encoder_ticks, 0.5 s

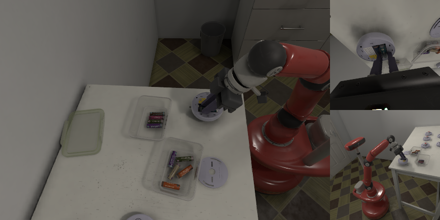R joints -44 11 -16 50 -10 92 23, 501 221 999, 50 2 -87, -5 100 -1, 17. Torso joints 192. Camera 550 576 1519, 12 -54 -83, -99 -11 -7
1543,2175,1865,2621,1935,3093,2315,17,192

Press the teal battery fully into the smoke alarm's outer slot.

1564,2203,1882,2540,1929,3141,2141,17,192
